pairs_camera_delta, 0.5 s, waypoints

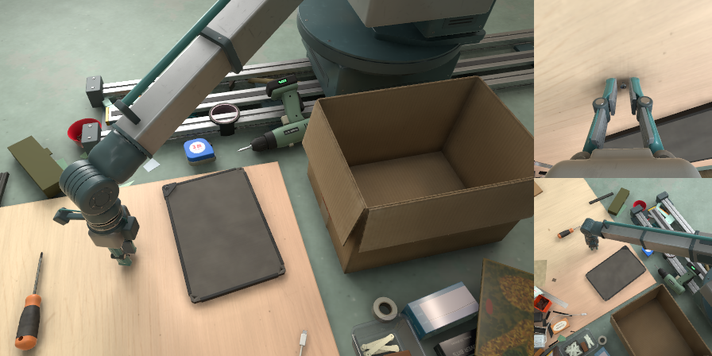R -292 157 840, -1 63 78, 12 -77 62, 17. Base. Camera 785, 1 -63 -78

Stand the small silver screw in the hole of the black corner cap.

position x=+0 y=+1 z=+1 rotation rx=-0.4 ry=+0.4 rz=+0.4 grip=-17 | base forward=-1 left=+0 turn_left=+0.0
